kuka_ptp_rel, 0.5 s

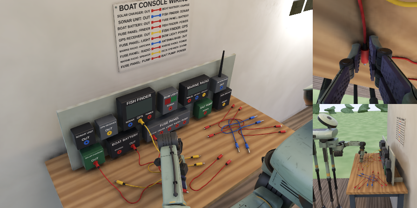R joints -96 92 82 129 -109 -97 118, 508 151 21, -14 -17 -97, 47 -88 9, 12. Torso joints 608. Base. Camera 52 596 853, 67 -48 -56, -58 -82 1

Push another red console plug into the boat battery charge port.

PTP_REL {A1 0.30, A2 0.20, A3 -0.49, A4 -0.31, A5 -0.43, A6 -0.28, A7 -0.11}
GRIP(0.0)
